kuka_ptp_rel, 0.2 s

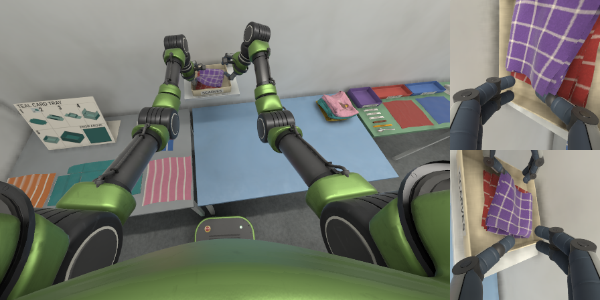R joints -7 55 61 21 -109 -7, 828 -40 1175, 63 49 -60, 67 3 74, 27, tips 0 -23 146, 12 22 147, -12 22 147. L joints -5 59 46 8 -99 2, 873 120 1113, 71 -16 -69, -70 -3 -71, 28, tips 0 23 146, 12 -22 147, -12 -22 147. Torso joints 685. Base. Camera 102 -3 1672, 47 -2 -88, -4 -100 0

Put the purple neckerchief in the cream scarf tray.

R: PTP_REL {A1 0.68, A2 -0.12, A3 -0.07, A4 1.75, A5 -0.54, A6 -2.11}
L: PTP_REL {A1 -0.80, A2 0.12, A3 0.12, A4 -2.45, A5 -0.46, A6 3.14}
L: GRIP(28.2)
